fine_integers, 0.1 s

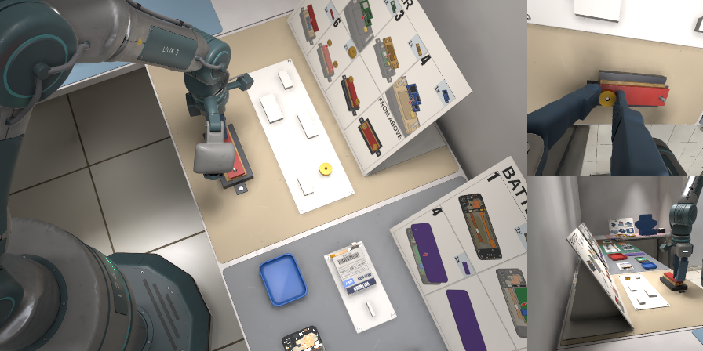R 489 156 54, -3 -11 -99, -30 -95 11, 24. Camera 380 -287 1033, 14 30 -94, 88 -47 -2
48944,15586,5430,29949,-4604,-259,2393

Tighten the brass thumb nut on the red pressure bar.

48815,15573,5399,29666,-6165,-360,1549
